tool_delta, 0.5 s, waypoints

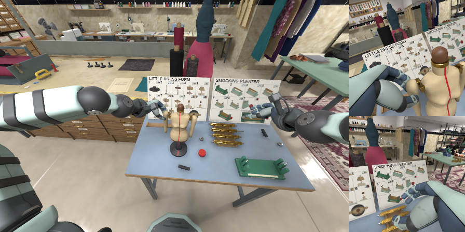R 292 301 324, -46 70 55, 76 -1 65, 35, tips 12 16 104, 20 64 105, 5 64 105, -8 34 55. L -43 354 363, 56 83 1, -6 5 -100, 16, tips 12 -25 104, 20 -54 105, 5 -53 105, -8 -36 46. Base. Head 5 44. Camera 620, 0 70 71, 100 0 0

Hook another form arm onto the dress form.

R500500500500500500501t500499500i500500500r500500499 L497500505500500500485t503484495i498510497m500507497r500500500 B500500500
